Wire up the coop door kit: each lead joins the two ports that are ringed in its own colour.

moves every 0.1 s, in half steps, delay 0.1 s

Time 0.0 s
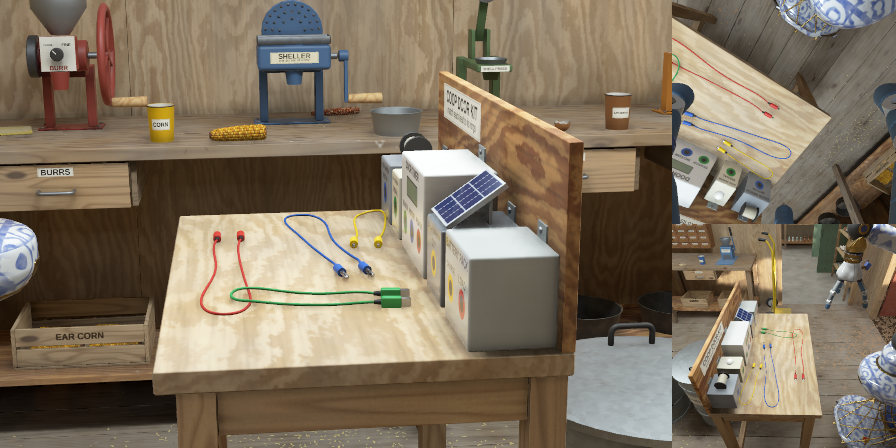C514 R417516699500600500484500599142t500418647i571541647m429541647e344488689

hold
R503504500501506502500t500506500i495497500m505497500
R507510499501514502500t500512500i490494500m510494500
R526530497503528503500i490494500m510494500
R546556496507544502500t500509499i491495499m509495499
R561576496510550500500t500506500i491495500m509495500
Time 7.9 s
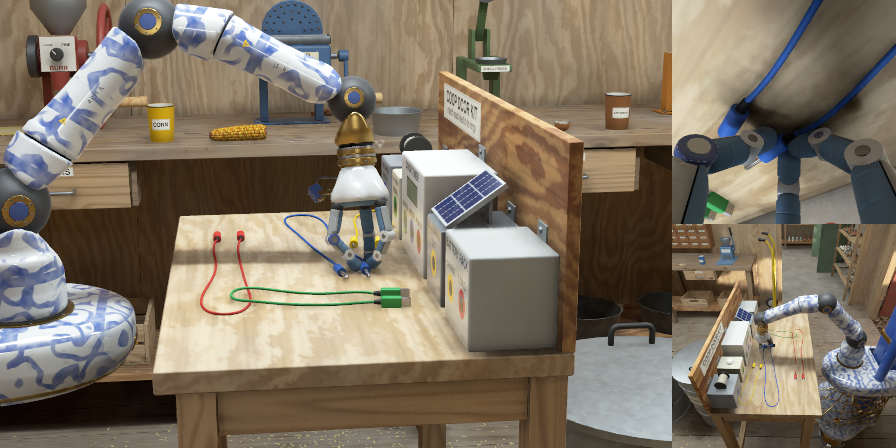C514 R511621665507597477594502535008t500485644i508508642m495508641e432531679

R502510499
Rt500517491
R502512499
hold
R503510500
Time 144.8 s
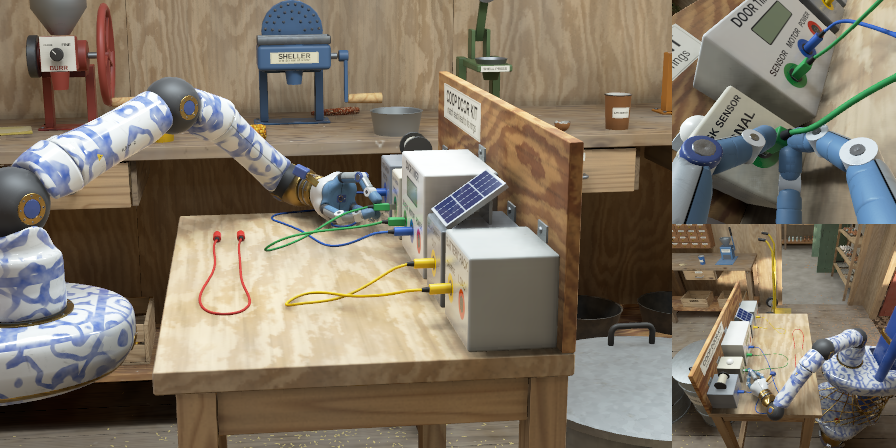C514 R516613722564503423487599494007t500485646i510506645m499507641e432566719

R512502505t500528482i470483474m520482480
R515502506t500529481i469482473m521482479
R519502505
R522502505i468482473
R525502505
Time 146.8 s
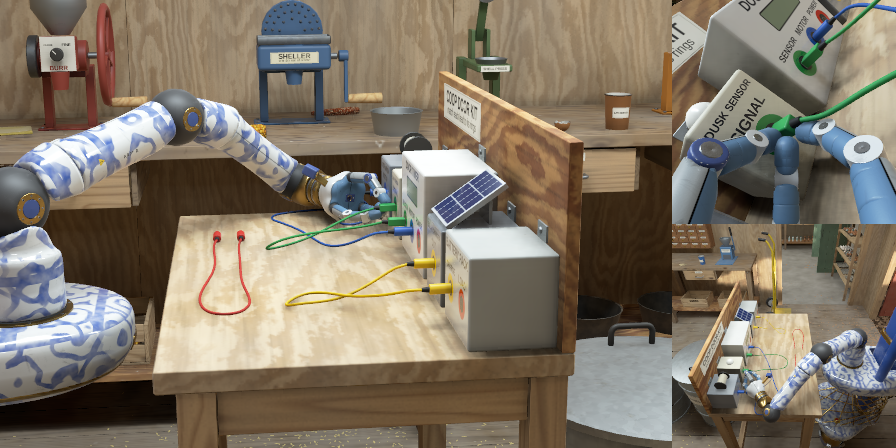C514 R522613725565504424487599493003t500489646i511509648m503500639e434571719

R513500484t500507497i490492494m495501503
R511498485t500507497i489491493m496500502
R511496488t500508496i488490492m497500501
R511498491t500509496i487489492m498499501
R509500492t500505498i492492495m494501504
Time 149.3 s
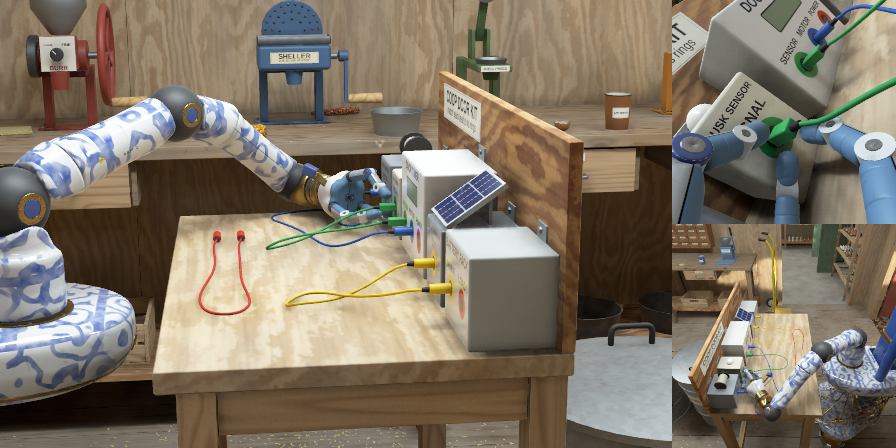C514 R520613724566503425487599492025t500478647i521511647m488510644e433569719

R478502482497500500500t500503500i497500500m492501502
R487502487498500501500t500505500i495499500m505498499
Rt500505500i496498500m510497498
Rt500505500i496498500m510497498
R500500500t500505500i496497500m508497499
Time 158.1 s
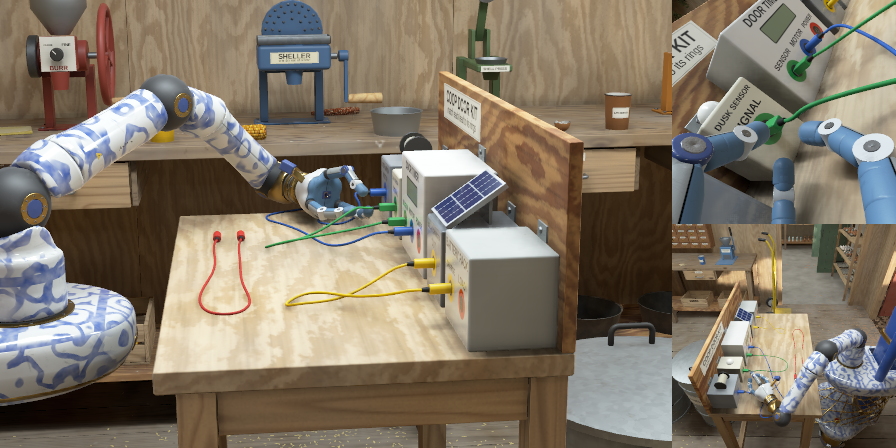C514 R509612730567503425485598491027t500479647i519511647m481511646e428565721

R456470510521484503500
R439462517529478507500e462394454
R429460518537472511500
R432466518542468517500
R433470519543466524500
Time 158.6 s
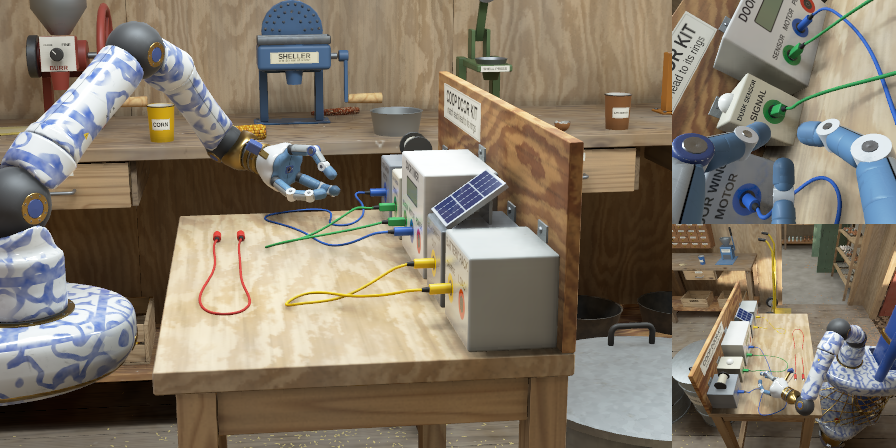C514 R492603736581528449477596516026t500479647i518510647m481511646e416536708

R438474520541466528500
R443480519538464533500
R447484518535462539500
R453488516530462543500
R457492515526464544500
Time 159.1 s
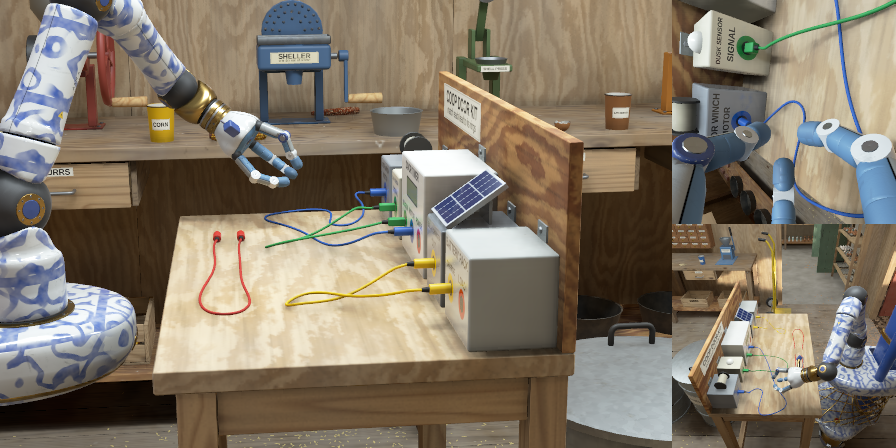C514 R477599741578562489444576532026t500479647i518510647m481511646e404519687

R467496514519468542500
R476498512512470537500
R483502511508474532500
R486504509506476529500
R489506509506476529500
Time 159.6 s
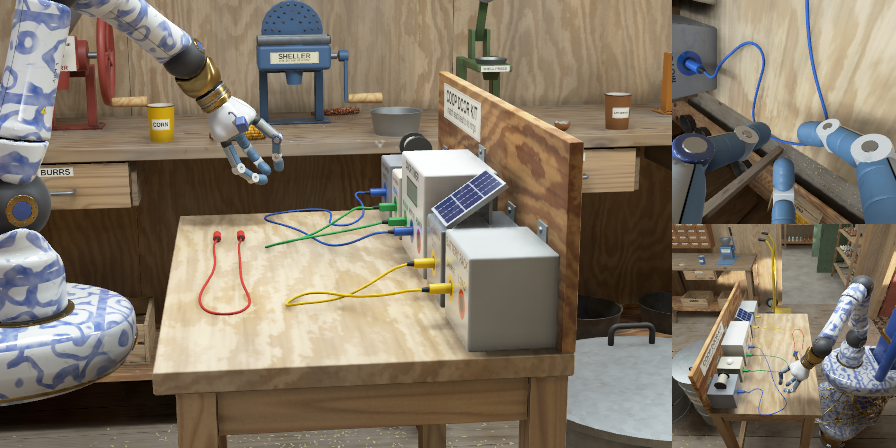C514 R468600746551584517415548520026t500479647i518510647m481511646e396513673

R489506509504476530500
R489512509500472534500
R491520510497468537500
R496526511495468538500
R500530510494470536500
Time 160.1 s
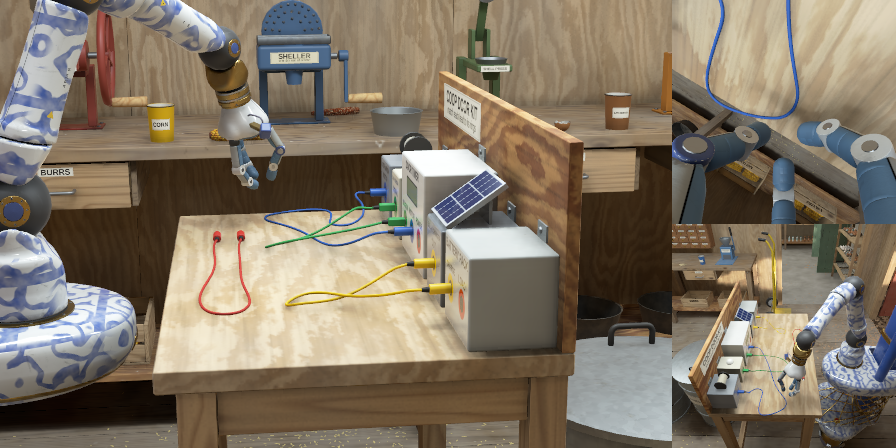C514 R464604749518595526402519496026t500479647i518510647m481511646e405515671

R505528506495476525500
R507522502496486514500
R503512500498494507500
hold
hold
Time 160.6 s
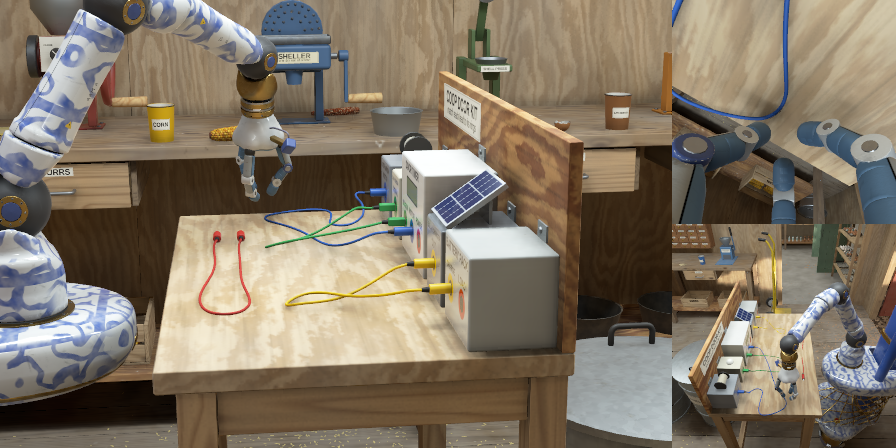C514 R464609750497597524402502481026t500479647i518510647m481511646e420522673

hold
B499497500
B496490500
R500498497 B492479500
B488469500
B485461500
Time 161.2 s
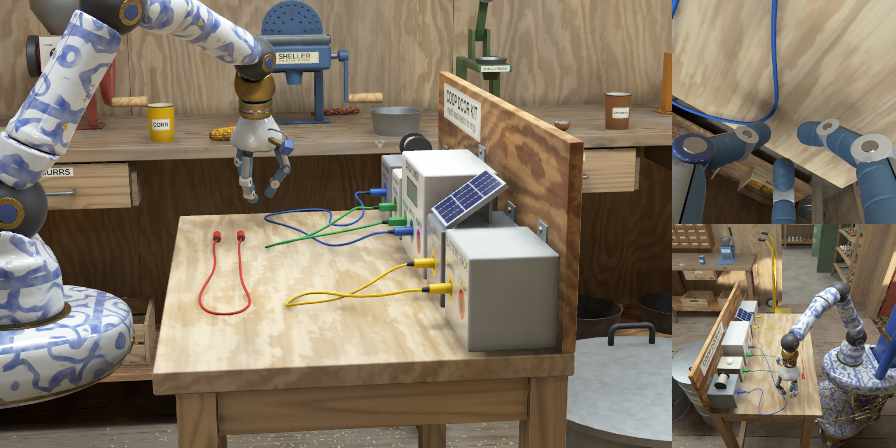C514 R463609745497597524402502481026t500479647i518510647m481511646e419522669

B484457500
B483456500
B484459500
B486464500
B489471500
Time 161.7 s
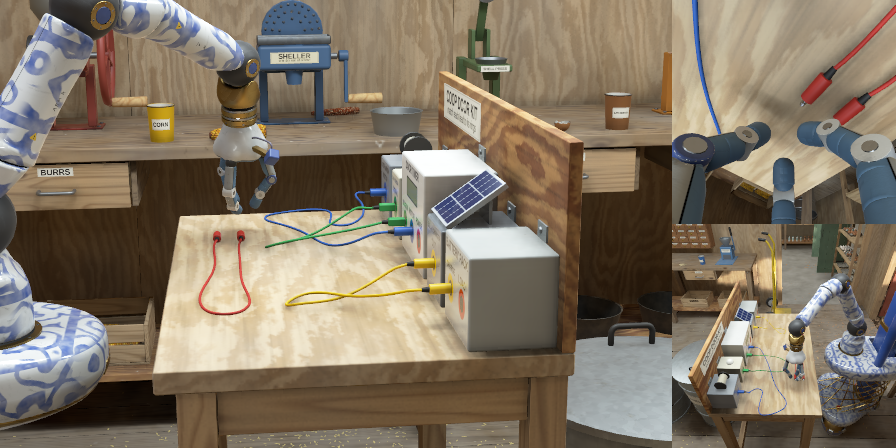C514 R458609719497597524402502481026t500479647i518510647m481511646e413522641

B493481500
B497492500
hold
hold
hold
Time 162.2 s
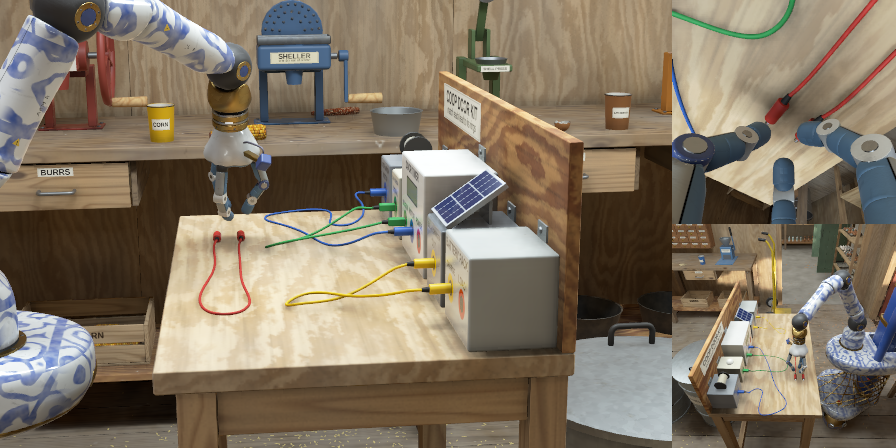C514 R456609712497597524402502481026t500479647i518510647m481511646e412522635

hold
R504512502t500498500i501501500m499501500
R508528504500498500500
R508542504
R505550503
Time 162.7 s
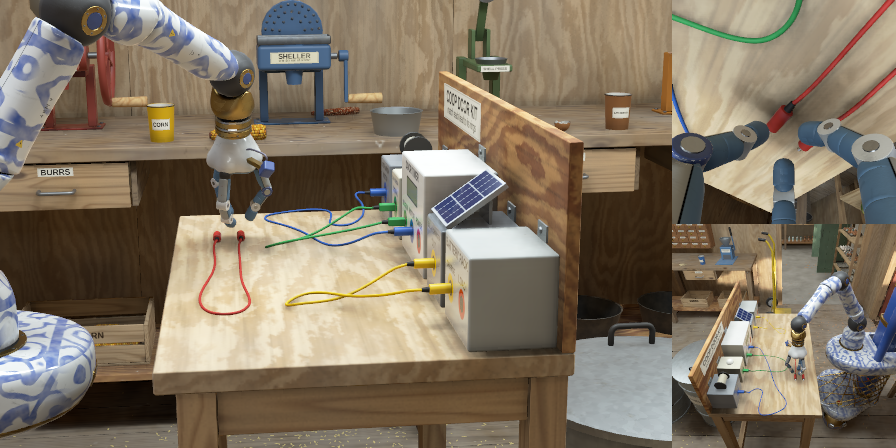C514 R457613712497597524402502480028t500478647i519511647m481511646e413523636

R504540502
R501526502t500503500i498499500m502499500
R499512498t500503499i497498499m503499499
R500510500t500509496i493495497m510495496
R501508502t500514493i486492493m517490491
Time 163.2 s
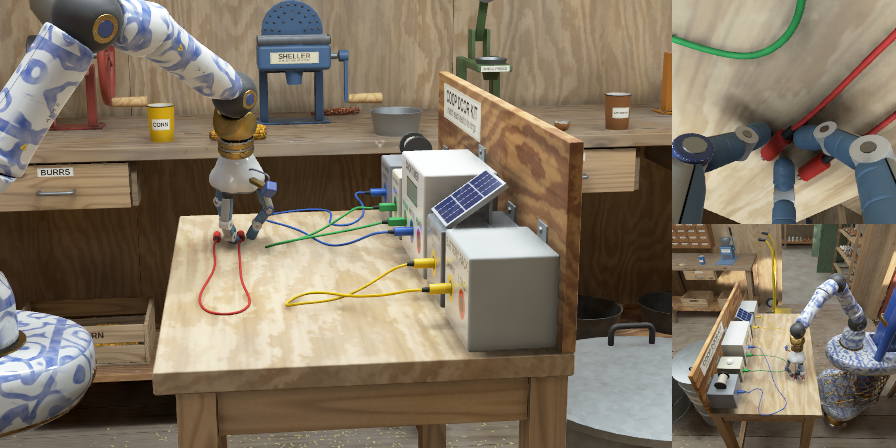C514 R458621712497597524402502480020t500481646i513508643m483510645e417525637

R500508503t500520490i480488487m523486485
R498506501m518489488
R497508500m514489490
Ri486488490
R497508500
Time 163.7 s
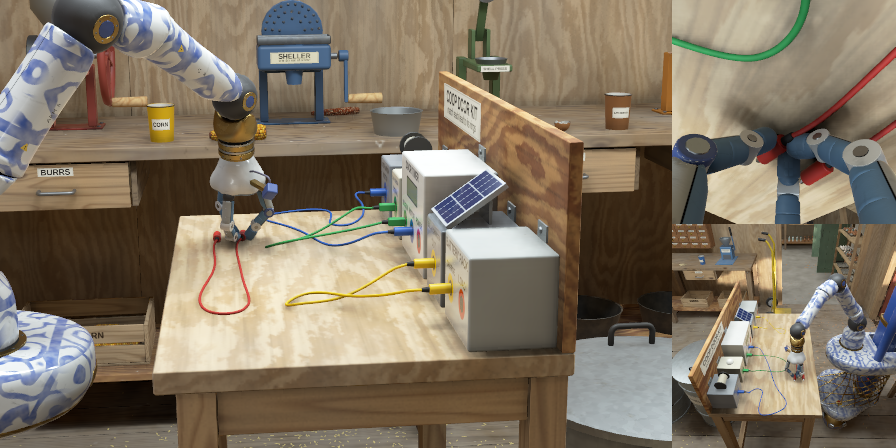C514 R458621713498597524402503480007t500485644i507507641m494508641e417526638

hold
hold
R497502500
R497494500
R498480501
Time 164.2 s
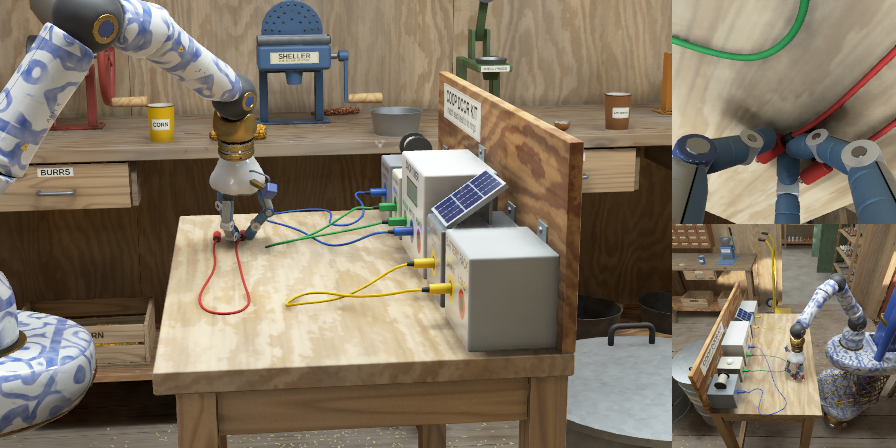C514 R458621713498597524402502480007t500485644i506507642m494507641e417526637

R500466500t500515493i488490491m511490492
R500460500t500512495i492492494m507492495
R500462500
R499474498
R500486500t500513494i491491494
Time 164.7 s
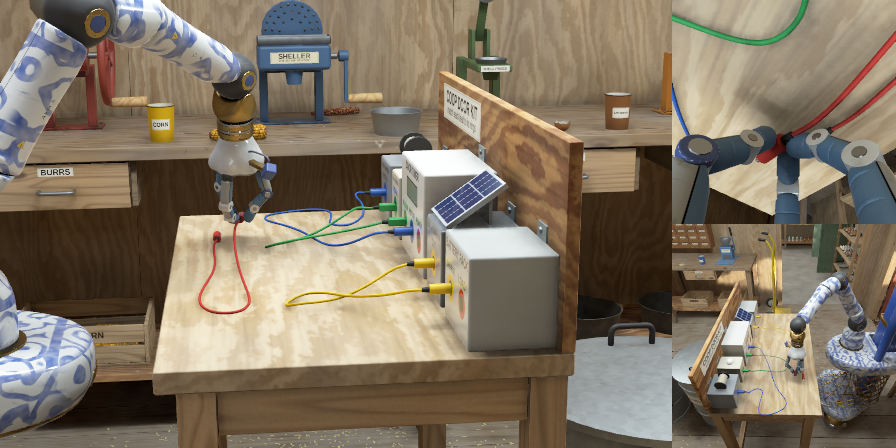C514 R458612713497597524402502480007t500485645i506507642m494507642e414523636

R500494500
R500498500
hold
hold
R493488495
R491474486
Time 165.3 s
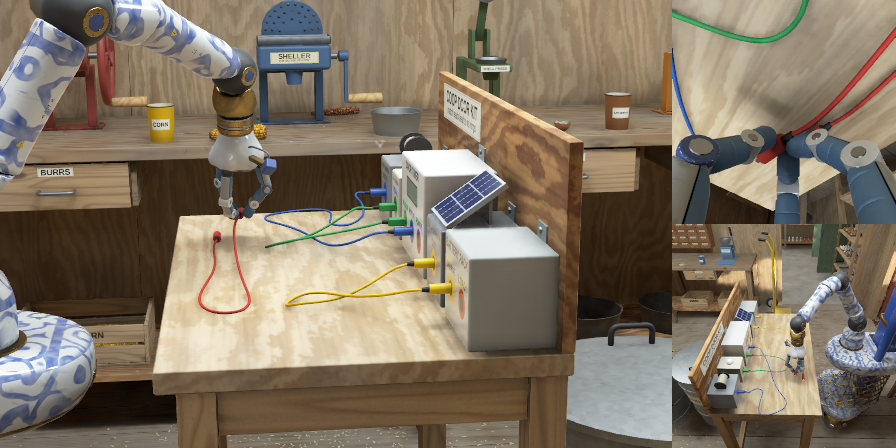C514 R458611712497597524402502480007t500485645i506507643m494508642e413523636

R506462464503512500500
R525458440503528500500
R544466427503542500500
R558478426504552499500t500514493i489490492m509491493
R566488427506556498500t500516491i487489490m512489491
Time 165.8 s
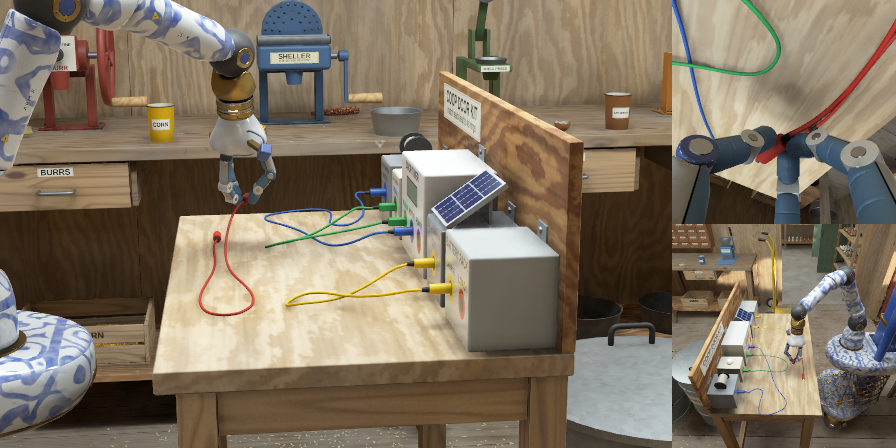C514 R462602701502597526400502500007t500485645i506507643m494508642e406518630

R571492428505556496500t500518490i484488488m514488489
R573498432502556496500t500519489i484487487m515487488
R576502435502556496500t500519490
R577506436503556495500
R577510439502554493500
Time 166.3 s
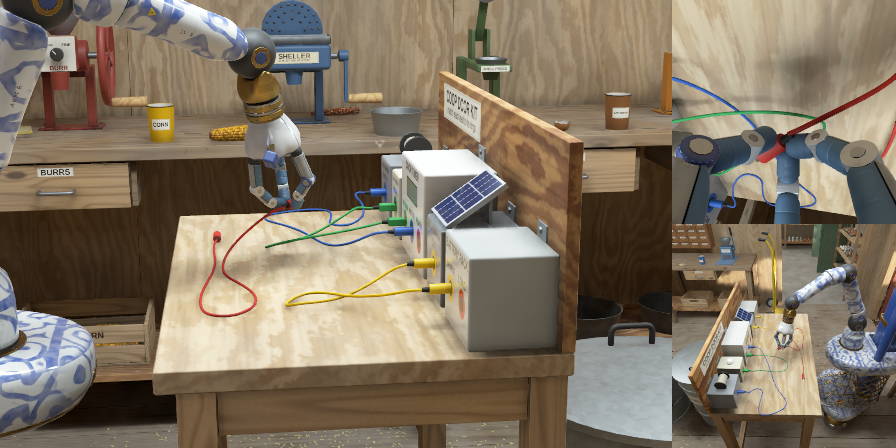C514 R485601680521595524417504556006t500485645i506507642m494507642e405517626

R578514443501554494500
R582518448501554494500
R581524454499550493500
R579528460498546494500
R568530472498536494500
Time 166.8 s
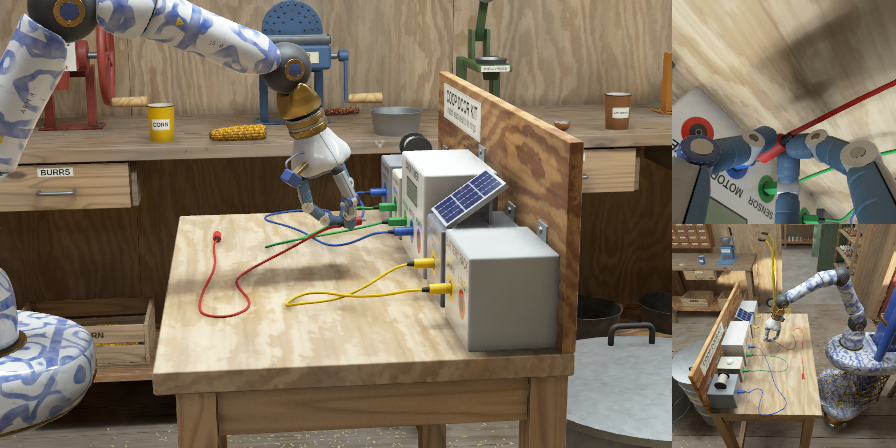C514 R507606664534593511455506589006t500485645i506507642m494507642e416523628

R554530487499524496500
R535522495500512497500
R520516499499504498500t500517491i486489490m512489490
R508508501t500513494i490491494m508491494
hold
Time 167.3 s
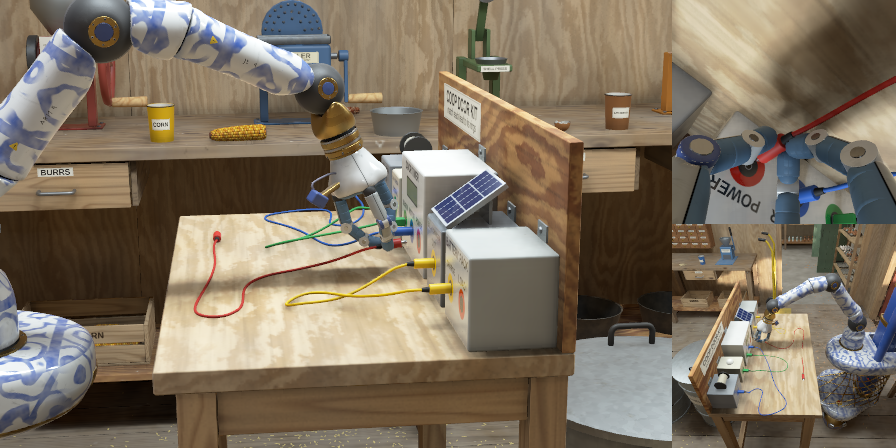C514 R518612661537593504470508595006t500485645i506507642m494508642e423528631

Ri490491493
Rt500514493i490490492m509491493
hold
hold
R503496500
R508494501
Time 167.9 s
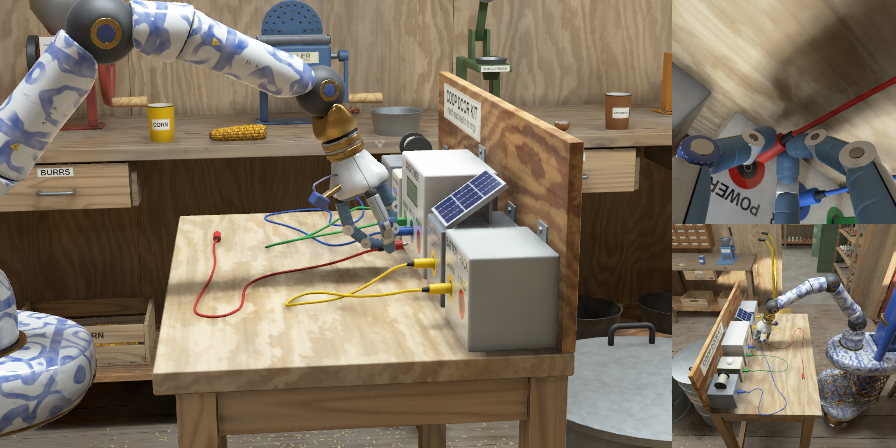C514 R519612661537593504470508595007t500485646i506507643m494507643e423529631

R511494501500498503500
R510494500
R510498500
R507500502
R507500502
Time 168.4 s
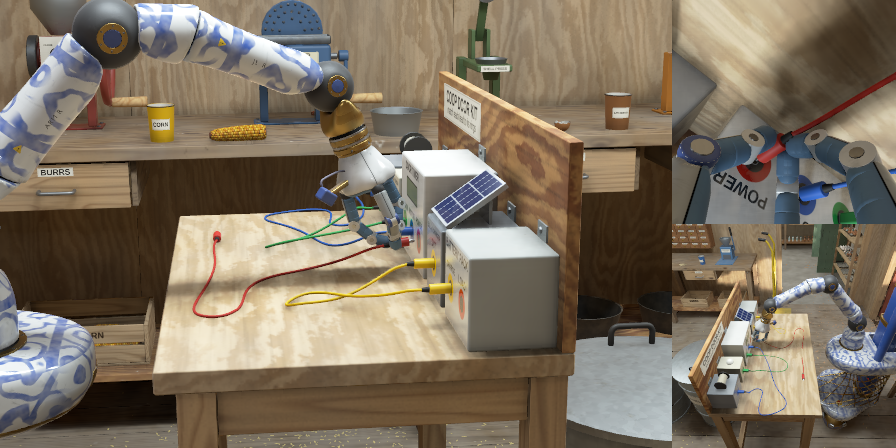C514 R521611661536593504469508595007t500485646i506507643m494507643e425530631

R504500502
R503502500
R503502500
R503500500
hold
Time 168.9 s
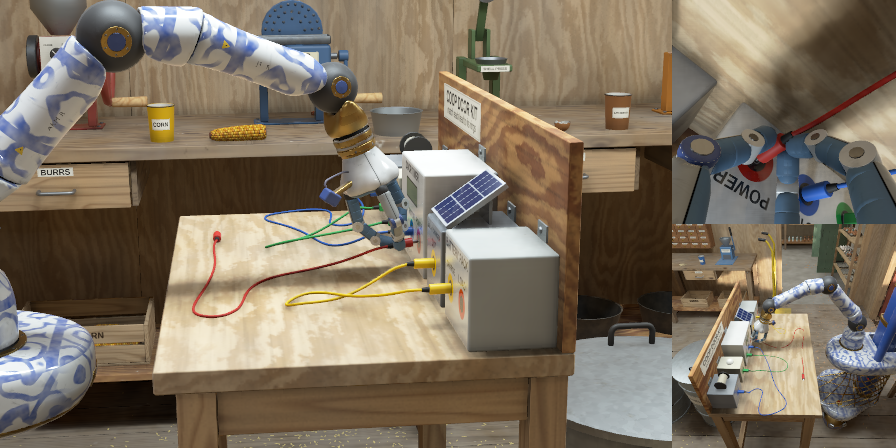C514 R523611662536593504469508595007t500485646i506507643m494507643e427531632

R501496502
R501494502500500497500
R500494500501500492500t500516492i488490491m511490492
R500492500501500489500t500518491i486488489m513489490
R500494500501500486500t500520489i484487487m515488488
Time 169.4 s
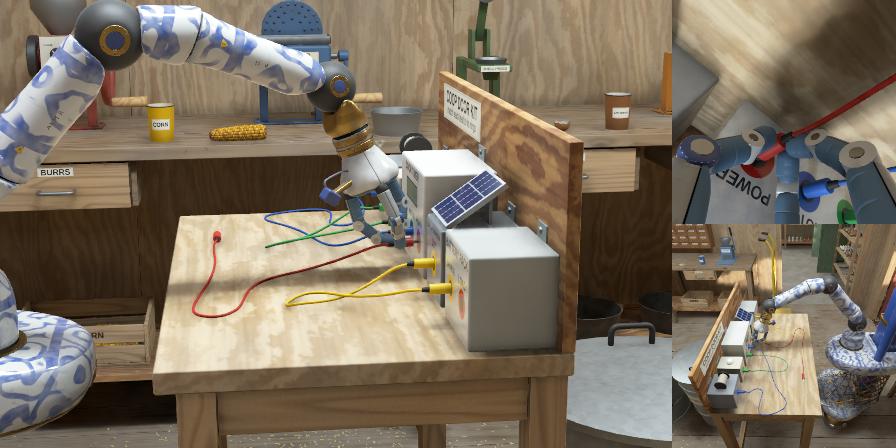C514 R523610662539592505469509595007t500485646i506507643m494507643e424530632

R502496499501500486500i483486486m516487487
R502496499502500490500t500521488
hold
R502498499499500498500
hold
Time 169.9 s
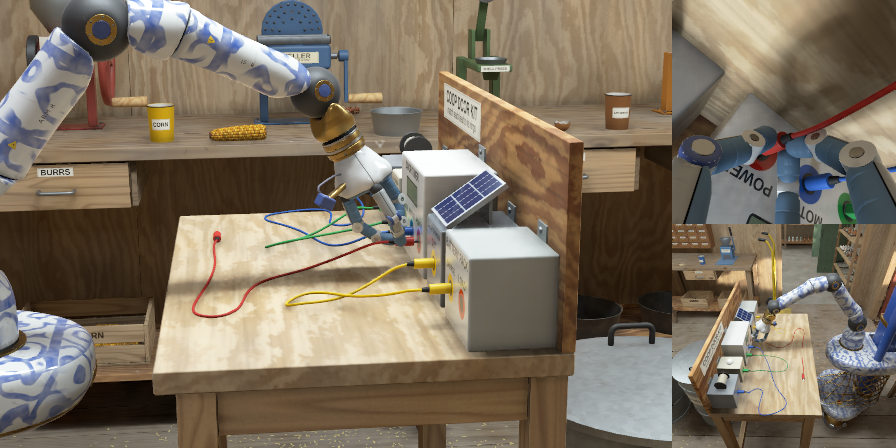C514 R523610662546588506470510595006t500485646i506507643m495507643e422528631

hold
R506498501t500524486i479484482m519485483
R508498501t500527483i475482478m523483479
R511498501i474482476m523482478
R514498501t500527482m523482478
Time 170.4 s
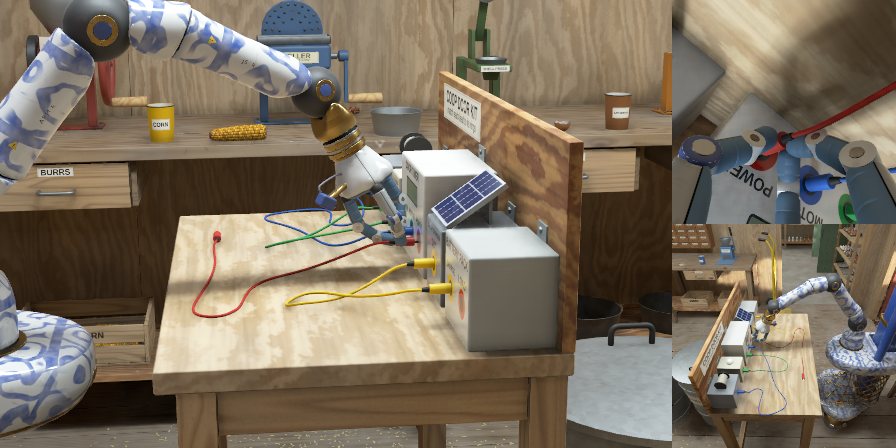C514 R523610662546589505470510595006t500486646i506507643m495508643e422528632

R515500503
R517500502
R520502502
R520502502
R517504502
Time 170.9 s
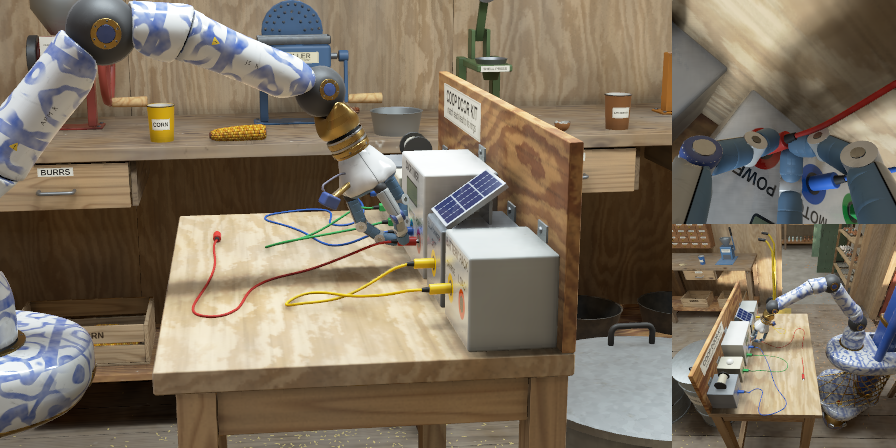C514 R525610662546588505470510595006t500488644i507508644m497509642e424529632

hold
hold
R508500501t500522488i476483481m517483484
R504498502t500519490i479484484m514485487
R501498502t500517491i482486486m512486489
